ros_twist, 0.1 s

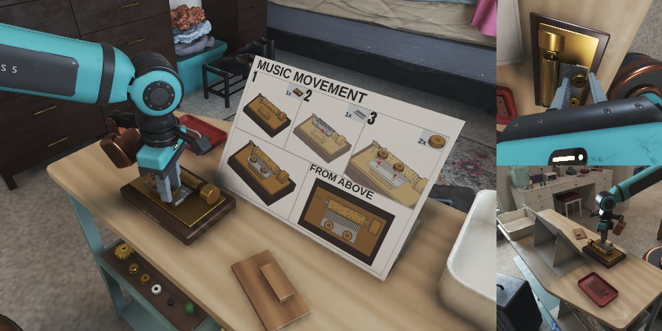R 663 -162 840, 0 1 -100, -82 -58 -1, 34. Camera 443 -643 1304, 52 59 -62, 75 -66 1

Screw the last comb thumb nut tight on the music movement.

twist: {linear: {x: 0.000, y: 0.000, z: 0.000}, angular: {x: 0.01, y: 0.00, z: 0.46}}
gripper: {position: 0.034}
